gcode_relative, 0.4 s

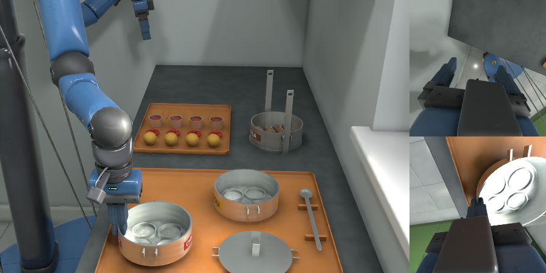R 216 -640 873, 0 0 -100, 99 -17 0, 4. L 303 356 1002, 14 9 -99, 1 -100 -9, 94. Base. Camera 275 -1475 1494, 12 88 -45, 99 -13 0

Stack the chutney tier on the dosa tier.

T1 G91 G1 X28.4 Y49.3 Z46.3 A-0.4 B-2.2 C1.7 S0.0
